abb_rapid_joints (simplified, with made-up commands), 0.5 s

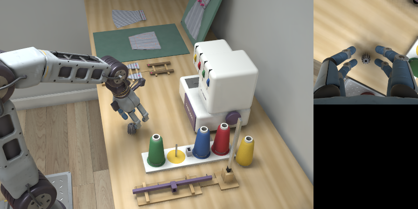R joints -31 -5 126 0 42 90, 675 217 62, 25 15 -96, 51 -86 0, 46, tips 18 -31 147, 18 31 146, -18 31 147, -18 -31 147. Torso joints 151. Camera 560 -707 944, 16 73 -66, 98 -21 -1
MoveAbsJ [-31.2,-5.2,125.6,-0.2,42.4,90.4], v10, fine, tool0;
g_MoveTo 45.6;
Set_thumb [18.4,-30.9,146.6];
Set_index [18.4,30.7,146.3];
Set_middle [-18.4,30.7,146.6];
Set_ring [-18.4,-30.7,146.6];
Set_torso [151.3];

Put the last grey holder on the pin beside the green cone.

MoveAbsJ [-31.2,-3.6,127.9,-0.2,38.4,90.5], v50, fine, tool0;
g_MoveTo 46.0;
Set_thumb [18.4,-31.1,146.7];
Set_index [18.4,30.5,146.4];
Set_middle [-18.4,30.8,146.5];
Set_ring [-18.4,-31.0,146.5];
